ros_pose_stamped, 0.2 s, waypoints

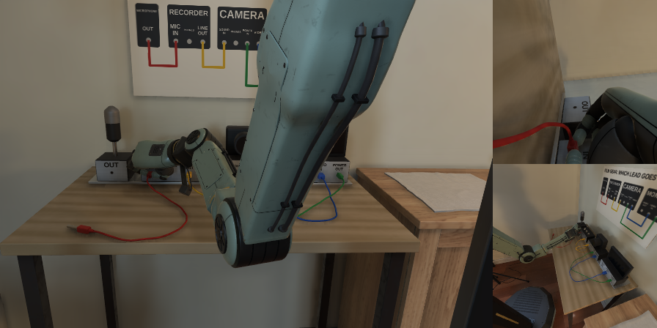R 629 -495 836, 47 -62 -63, 88 38 28, 2, tips 23 40 128, 24 68 131, 8 54 76, -14 51 68. Base. Camera 60 289 1163, 32 -90 -30, -94 -34 3
pose: {position: {x: 0.6294, y: -0.4947, z: 0.8362}, orientation: {x: 0.546, y: 0.719, z: -0.116, w: 0.415}}
gripper: {position: 0.0017}
thumb: {thumb_x: 0.0225, thumb_y: 0.0403, thumb_z: 0.1280}
index: {index_x: 0.0244, index_y: 0.0681, index_z: 0.1309}
middle: {middle_x: 0.0084, middle_y: 0.0541, middle_z: 0.0760}
ring: {ring_x: -0.0143, ring_y: 0.0514, ring_z: 0.0678}
base: {forward: 0.0000, left: 0.0000, turn_left: 0.000}

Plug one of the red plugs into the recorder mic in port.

pose: {position: {x: 0.6290, y: -0.4943, z: 0.8355}, orientation: {x: 0.547, y: 0.718, z: -0.118, w: 0.414}}
gripper: {position: 0.0030}
thumb: {thumb_x: 0.0224, thumb_y: 0.0391, thumb_z: 0.1280}
index: {index_x: 0.0244, index_y: 0.0692, index_z: 0.1310}
middle: {middle_x: 0.0084, middle_y: 0.0541, middle_z: 0.0759}
ring: {ring_x: -0.0143, ring_y: 0.0514, ring_z: 0.0677}
